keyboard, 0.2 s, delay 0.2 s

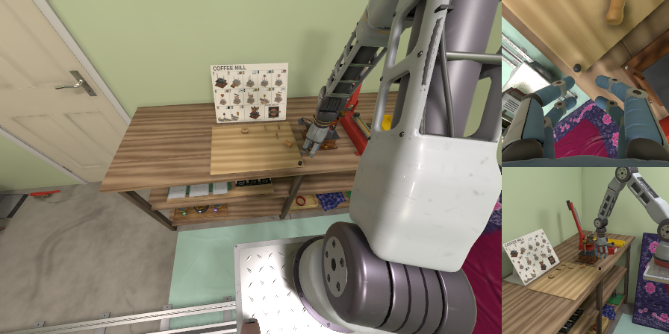R 267 567 500, 1 100 -1, 58 0 82, 30, tips 18 -23 146, 18 23 147, -18 23 146, -18 -23 147. Base. Head -6 54. Camera 672, 0 81 58, 100 0 0

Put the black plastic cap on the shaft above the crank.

> a3 f12 s4 e1
